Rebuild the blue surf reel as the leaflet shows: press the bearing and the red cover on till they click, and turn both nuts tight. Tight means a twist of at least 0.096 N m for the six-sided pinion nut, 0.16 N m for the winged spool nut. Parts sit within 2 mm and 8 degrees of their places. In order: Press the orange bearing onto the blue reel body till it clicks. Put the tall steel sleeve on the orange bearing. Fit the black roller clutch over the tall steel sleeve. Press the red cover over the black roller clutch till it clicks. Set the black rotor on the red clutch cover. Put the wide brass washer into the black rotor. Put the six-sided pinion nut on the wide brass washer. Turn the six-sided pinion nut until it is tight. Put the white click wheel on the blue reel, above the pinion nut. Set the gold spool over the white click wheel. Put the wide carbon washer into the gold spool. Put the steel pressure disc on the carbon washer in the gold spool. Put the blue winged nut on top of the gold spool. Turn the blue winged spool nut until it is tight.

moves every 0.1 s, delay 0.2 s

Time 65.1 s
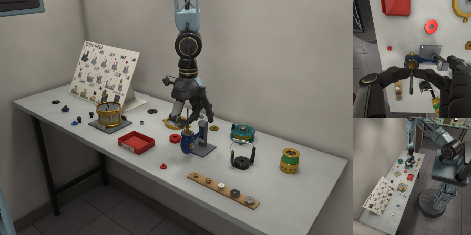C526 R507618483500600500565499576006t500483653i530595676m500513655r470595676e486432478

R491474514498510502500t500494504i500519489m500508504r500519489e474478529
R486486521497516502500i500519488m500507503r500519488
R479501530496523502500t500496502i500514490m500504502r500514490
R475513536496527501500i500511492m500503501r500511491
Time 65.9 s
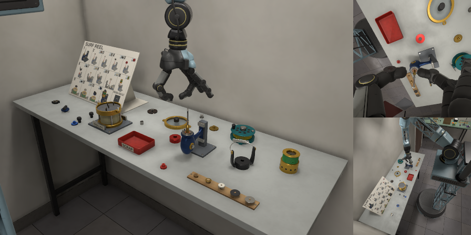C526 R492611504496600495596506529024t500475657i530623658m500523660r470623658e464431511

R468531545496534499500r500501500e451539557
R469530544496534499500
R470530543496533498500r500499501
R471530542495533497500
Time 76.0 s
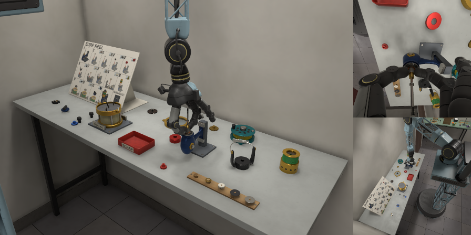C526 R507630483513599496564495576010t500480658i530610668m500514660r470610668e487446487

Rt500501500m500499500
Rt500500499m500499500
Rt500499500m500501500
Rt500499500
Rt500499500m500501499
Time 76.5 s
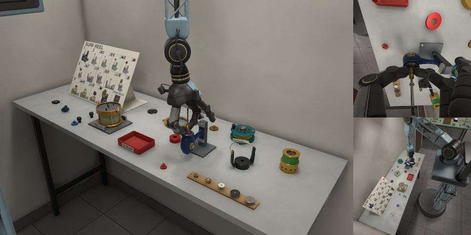C526 R507629483513599496564495576012t500480658i530610668m500515661r470610668e487446487

Rt500498500m500502500
Rt500494500i500501499m500506500r500501499
Rt500495500i500508495m500507500r500508495
Rt500497500i500510493m500505500r500510493
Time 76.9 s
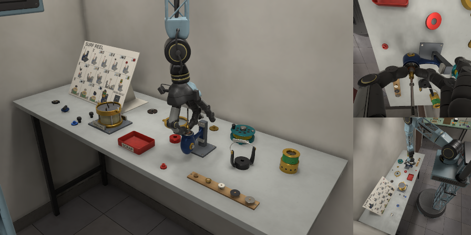C526 R507629483513599496564495576019t500476658i530610667m500519660r470610668e487446487

Ri500510493r500510493
Rt500501500i500507494r500508494
Ri500505496
Ri500503497r500503497
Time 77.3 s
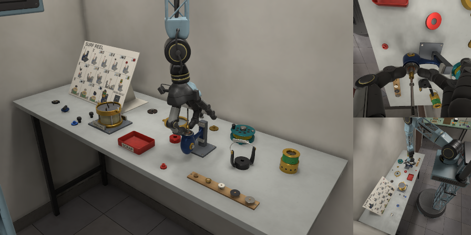C526 R507629483513599496564495576024t500475658i530621660m500522660r470622660e487446487

Ri500502498
hold
hold
R500492500t500497500m500503500
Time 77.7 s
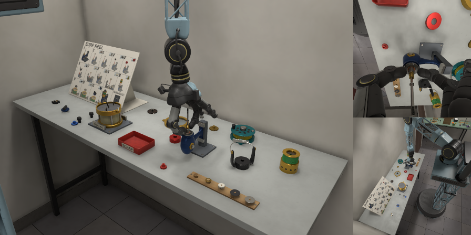C526 R507629483513599496564495576023t500476658i530624657m500522660r470624657e487446487

R500483500t500493500m500507500
R500469500
R500460500
R499453501
R496454503500500500500
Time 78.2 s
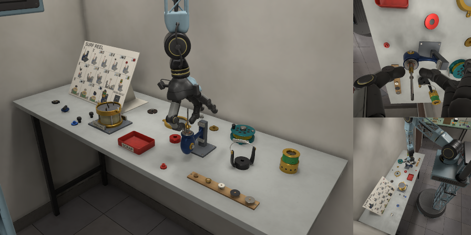C526 R507621483513599496564495576035t500470658i530624657m500528660r470624657e483436487

R489464508500498500500
R480477515499496500500
R469491524498494500500
R460500532498493501500
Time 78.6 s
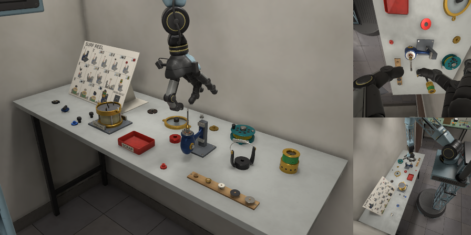C526 R504604485513599496563494577037t500469658i530624657m500529660r470624657e475421489

R452507537499491501500e477504536
R449510539499490502500e476507538
R447511540499490502500e472509541
R446511542499489502500e467510542
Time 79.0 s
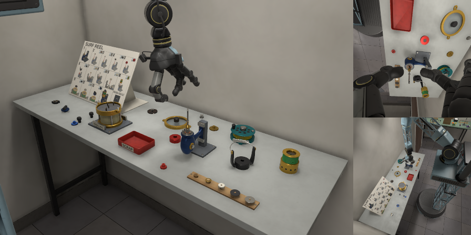C526 R484605500513599496553496585037t500469658i530624657m500529660r470625657e465422503

R446511542499489502500
R446511541499490502500
R447511541500490502500
R447511542500490502500
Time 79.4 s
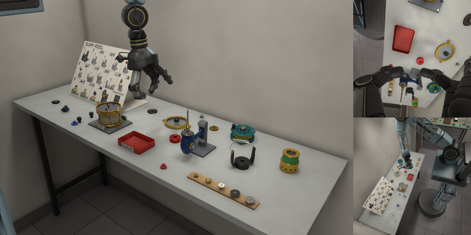C526 R462610517511599496540499592037t500469658i530624657m500529660r470625657e450426521

R447510541500490502500
R446510541499489502500
R447510541500489502500
R447511542500490502500
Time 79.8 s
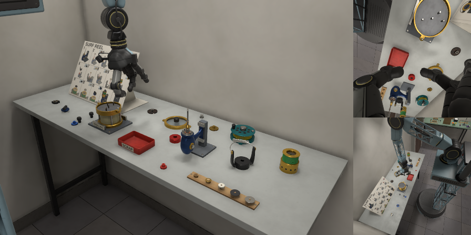C526 R443614531509600497528500596037t500469658i530624657m500529660r470625657e429430536

R447511541500490501500
R447511541500489501500
R447510542500489502500
R448511541500490502500
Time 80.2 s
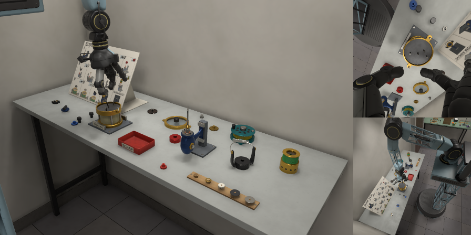C526 R419619551507600498511502599037t500469658i530624657m500529660r470625657e405435546

R448513540500490502500
R447515541501490501500
R448517541501489501500e444521507
R448517540501490502500e446524505
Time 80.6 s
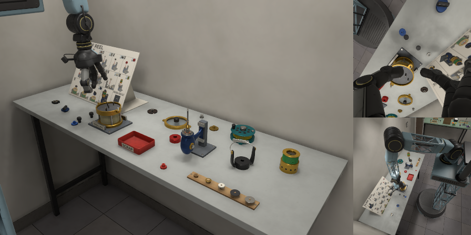C526 R400623565505600498499502600037t500469658i530624657m500529660r470625657e381442551

R448518539501490502500e450526503
R448519540501490502500e454528501
R449520540501489501500e458532500
R450521540501490501500e462532498
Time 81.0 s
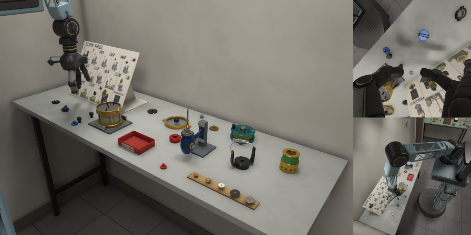C526 R378630581503600499484502599037t500469658i530624657m500529660r470625657e359452552

R451522539501490502500e466534497
R453522537501491502500e471536497
R459520532501492501500e477534497
R466517526502493501500e482530497
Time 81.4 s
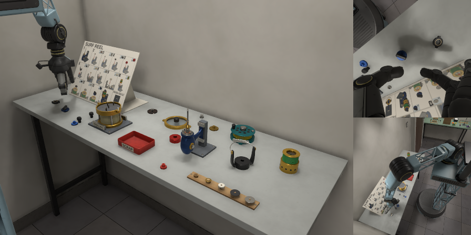C526 R355640599501600499469502595037t500469658i530624657m500529660r470625657e343467551

R475513519502495501500
R482509514501497501500
R489504510501498500500
R494503505
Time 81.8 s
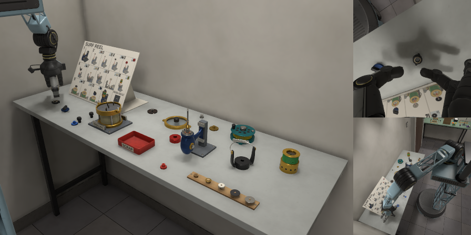C526 R343646608501600500461501592037t500469658i530624657m500529660r470625657e337477550

R498501502
hold
hold
hold
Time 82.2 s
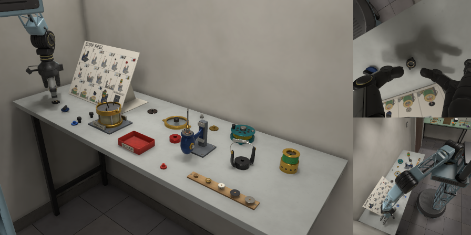C526 R342647610501600500461500592037t500469658i530624657m500529660r470625657e336479549

hold
R501508499500498501500
R502517498500496501500
R503524498
R501523499
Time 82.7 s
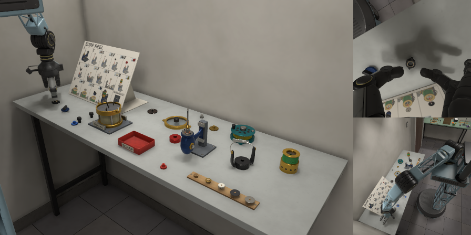C526 R342650609500600500458500591037t500469658i530624657m500529660r470625657e337482550

R500518499
R500511499500500500500
hold
R500502499
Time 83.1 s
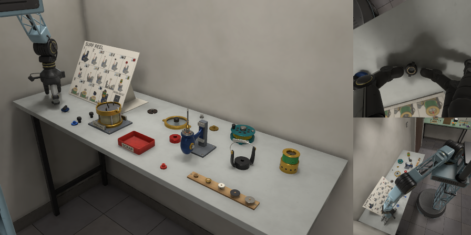C526 R342657609500600500457500590036t500469658i530624657m500528659r470625657e338489550

Rt500503500m500499501
Rt500506500m500496501
hold
Rm500496501
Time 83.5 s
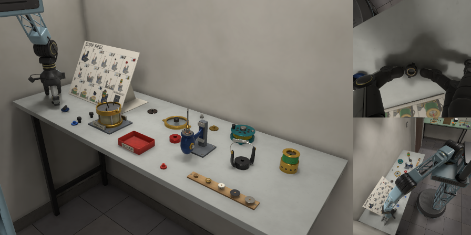C526 R342657609500600500457500590033t500471657i530624657m500527659r470625657e338489550

Rt500503501m500496501
Rm500496501
Rt500498500m500499500
Rt500500499i500497503m500497499r500496503
Ri500493506m500496498r500493506
Rt500502499i500493506m500495499r500492506
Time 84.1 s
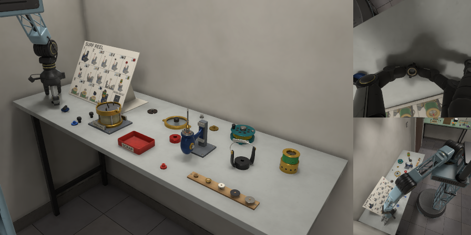C526 R342657609500600500457500590026t500474658i530624657m500523660r470624657e338489550

Ri500492506m500496499r500492506
Rt500503499i500492506r500492506
hold
Ri500492506m500496499r500492506
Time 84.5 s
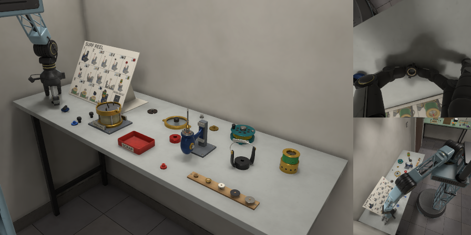C526 R342657609500600501457499590025t500474657i530619661m500522659r470619661e339488550

R501497497
R503490496498501499500
R506479493498504499500i500492505r500492505
R511469488499508500500t500503499i500492505r500492505
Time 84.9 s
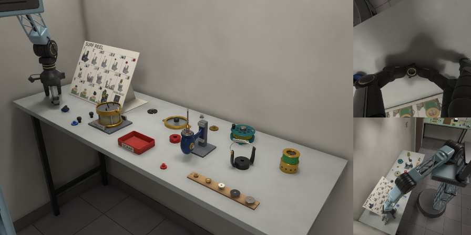C526 R342656609499600502457498590025t500474657i530614665m500522660r470614665e339486550

R519464480499515500500i500492505r500492505
R528465470499522500500i500492505r500493504e507455500
R536469461499529500500i500494503r500494503
R542473455499534500500
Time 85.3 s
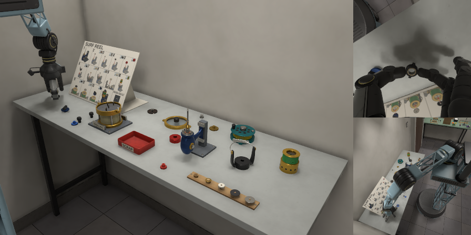C526 R348644603500600501472499596025t500474657i530605671m500522660r470604671e341470551

R547477452499537500500
R548478451499537500500
R548479452499537500500
R547479454499536500500
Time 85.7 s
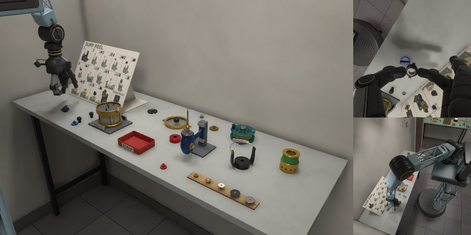C526 R365634585500600501519499598025t500474657i530600674m500522660r470600673e356453552

R544481458499534500500e553475498
R538484464499529500500e550479496
R533486469499525500500e552483494
R531488471499523500500e557486491
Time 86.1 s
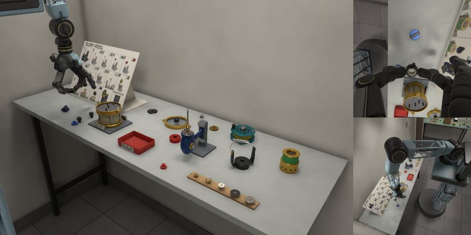C526 R383625567500600501564499577025t500474657i530600674m500522660r470600673e380441551

R533489471499524500500e557490489
R533491470499525501500e557492487
R534491470500525501500e559492483
R537492469500526500500e557494480
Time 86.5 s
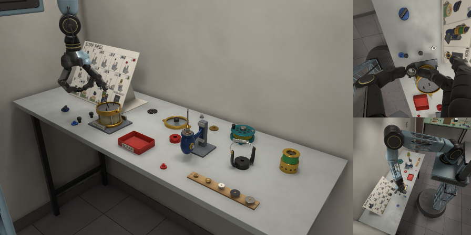C526 R397621556501600500586499551025t500474657i530600674m500522660r470600673e405436547

R541492466500529500500e557494477
R546491463499533500500e558493473
R551490460499536500500e558491468
R554490459500538500500e556490464
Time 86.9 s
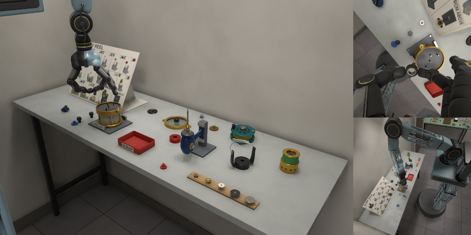C526 R412617543500600500599500515025t500474657i530600674m500522660r470600673e429433537

R556489458500539500500e550489462
R556489459500539500500e545488460
R557489460500539500500e541488459
R558490460500539500500e540488456
